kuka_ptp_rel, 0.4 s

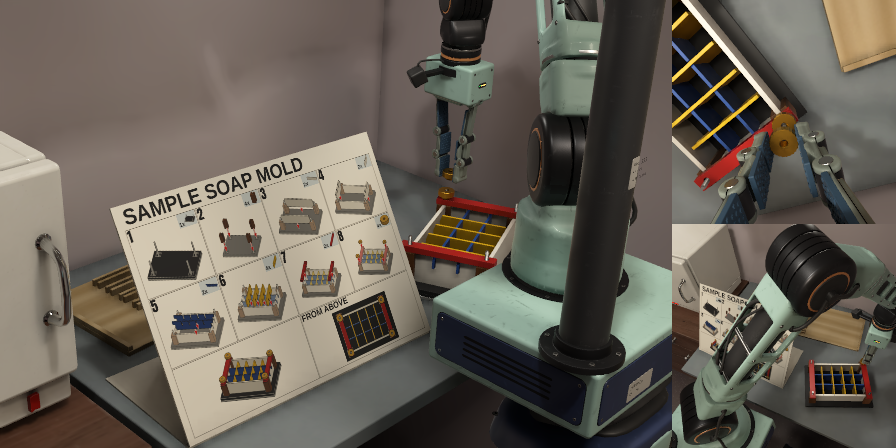R joints 44 34 11 100 -9 46 -118, 438 -298 135, 0 -1 -100, 100 -2 0, 25. Torso joints 426. Base. Camera -543 996 796, 62 -65 -43, -71 -70 3

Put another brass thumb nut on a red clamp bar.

PTP_REL {A1 15.85, A2 -4.36, A3 6.76, A4 9.31, A5 -4.19, A6 -4.05, A7 -35.15}
GRIP(15.1)
